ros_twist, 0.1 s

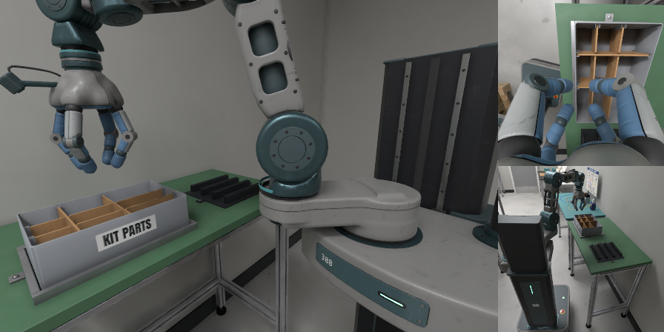R 478 -314 216, 1 -1 -100, -51 -86 0, 43, tips 0 -31 157, 31 0 157, 0 31 158, -31 0 157. Base. Camera 491 216 307, -54 -80 -24, -83 56 -3

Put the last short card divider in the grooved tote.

twist: {linear: {x: -0.022, y: 0.021, z: 0.003}, angular: {x: 0.00, y: 0.00, z: 0.00}}
gripper: {position: 0.043}
thumb: {thumb_x: 0.000, thumb_y: 0.000, thumb_z: 0.000}
index: {index_x: 0.000, index_y: 0.000, index_z: 0.000}
middle: {middle_x: 0.000, middle_y: 0.000, middle_z: 0.000}
ring: {ring_x: 0.000, ring_y: 0.000, ring_z: 0.000}
cmd_vel: {linear: {x: 0.000, y: 0.000}, angular: {z: 0.00}}
